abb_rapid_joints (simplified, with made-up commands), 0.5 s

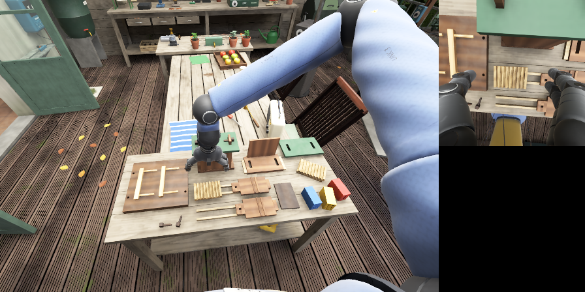R joints 102 20 -123 119 -58 -17 -86, 653 -16 171, 22 5 -97, 1 -100 -4, 146, tips 0 -85 177, 15 83 178, -15 83 178. Torso joints 829. Base. Camera 137 -13 864, 67 -7 -73, -11 -99 0
MoveAbsJ [101.6,19.7,-122.9,118.8,-58.0,-16.8,-85.5], v10, fine, tool0;
g_MoveTo 146.0;
Set_thumb [0.0,-85.1,176.5];
Set_index [15.2,83.4,178.2];
Set_middle [-15.2,83.4,178.2];
Set_torso [828.8];
Set_base [0.0,0.0,0.0];

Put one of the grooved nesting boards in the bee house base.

MoveAbsJ [94.7,15.9,-125.6,115.9,-57.5,-16.8,-85.0], v300, fine, tool0;
g_MoveTo 146.3;
Set_thumb [0.0,-85.9,176.2];
Set_index [15.2,83.5,178.1];
Set_middle [-15.2,83.5,178.1];
Set_base [0.1,0.1,0.0];
